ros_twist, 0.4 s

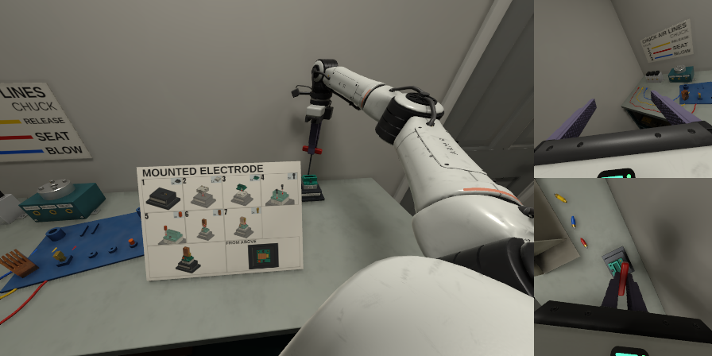R 487 -608 1082, 0 0 -100, 33 -95 0, 15. L 399 490 1341, 94 21 -27, 11 -93 -34, 128. Base. Head -42 34. Camera 136 -60 1374, 62 -55 -56, -67 -74 0

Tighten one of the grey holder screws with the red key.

right_twist: {linear: {x: 0.002, y: 0.001, z: 0.006}, angular: {x: -0.01, y: 0.02, z: 1.45}}
right_gripper: {position: 0.000}
left_twist: {linear: {x: 0.000, y: 0.000, z: 0.000}, angular: {x: 0.00, y: 0.00, z: 0.00}}
left_gripper: {position: 0.128}
cmd_vel: {linear: {x: 0.000, y: 0.000}, angular: {z: 0.000}}
head: {pan: 0.00, tilt: 0.00}
